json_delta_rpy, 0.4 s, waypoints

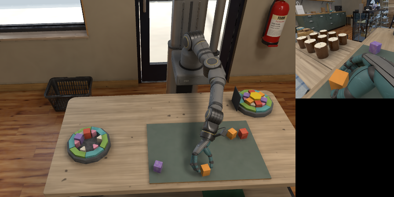R 785 -60 37, 67 23 -70, 26 -96 -7, 44, tips 13 11 104, 20 68 105, 5 68 105. Base. Camera 1419 -308 974, -75 2 -66, 4 100 -1

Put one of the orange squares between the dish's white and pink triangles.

{"arm": {"position": {"x": 0.0, "y": -0.1, "z": 0.2}, "grip": 0.36, "thumb": {"thumb_x": 0.1, "thumb_y": 6.6, "thumb_z": 0.0}, "index": {"index_x": 0.0, "index_y": -8.6, "index_z": 0.0}, "middle": {"middle_x": 0.0, "middle_y": -8.6, "middle_z": 0.0}}, "base": {"forward": -0.1, "left": 0.3, "turn_left": 0.0}}
